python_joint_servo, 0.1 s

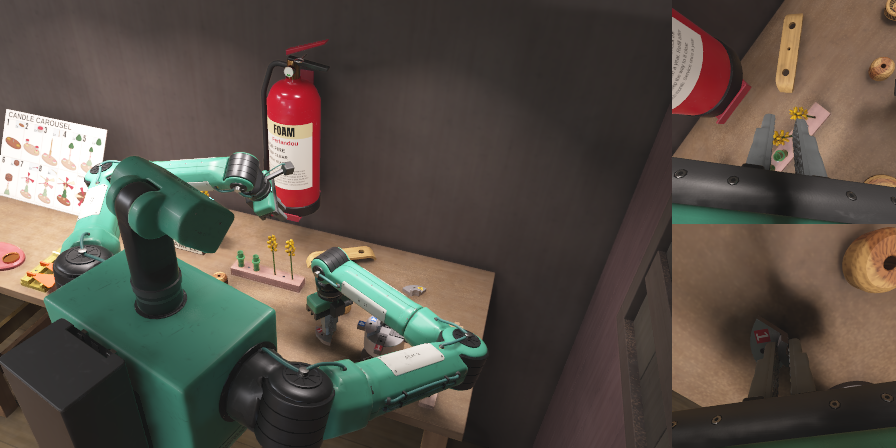R joints 70 22 -84 104 -109 93 12, 512 -20 38, 1 0 -100, 93 -38 1, 11. L joints 84 50 -71 123 -117 89 19, 591 193 268, 57 -7 -82, -64 -65 -40, 19. Torso joints 658. Base. Camera -334 -578 1085, 68 44 -58, 56 -83 3
right.servo_j([1.218, 0.384, -1.470, 1.811, -1.906, 1.615, 0.217])
right.gripper.move(0.011)
left.servo_j([1.469, 0.866, -1.234, 2.139, -2.044, 1.551, 0.328])
left.gripper.move(0.019)
torso.move(0.658)
base.move(0.000, 0.000, 0.000)

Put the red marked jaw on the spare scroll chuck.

right.servo_j([1.279, 0.400, -1.437, 1.848, -1.838, 1.663, 0.143])
right.gripper.move(0.000)
left.servo_j([1.470, 0.866, -1.234, 2.141, -2.044, 1.551, 0.329])
